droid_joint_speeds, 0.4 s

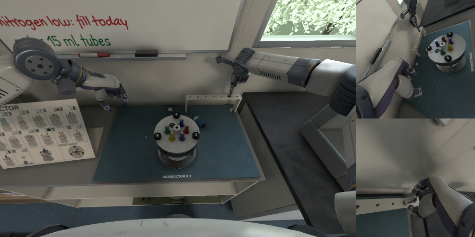R joints 96 35 -110 70 62 -63 76, 730 -295 983, 1 -1 -100, 87 -50 1, 35, tips 15 22 124, 24 72 125, 7 72 125, -10 40 66, -21 39 59. L joints 75 68 -61 121 92 -69 2, 473 216 1096, 0 0 -100, -65 76 0, 22, tips 15 -21 125, 15 -73 126, 6 -43 74, -10 -40 66, -21 -39 60. Torso joints 727. Base. Head 0 50. Camera 127 0 1434, 64 0 -77, 0 -100 0

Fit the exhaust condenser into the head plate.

[-0.03, 0.00, 0.00, 0.00, -0.02, 0.01, 0.02, 0.65, 0.000, 0.006, 0.000, 0.000, -0.006, 0.000, 0.000, -0.006, 0.000, 0.000, 0.000, 0.000, 0.000, 0.000, 0.000, 0.00, 0.00, 0.00, 0.00, 0.00, 0.00, 0.00, 0.77, 0.000, 0.000, 0.000, 0.000, 0.000, 0.000, 0.000, 0.000, 0.000, 0.000, 0.000, 0.000, 0.000, 0.000, 0.000, 0.000, 0.000, 0.000, 0.000, 0.00, 0.00]
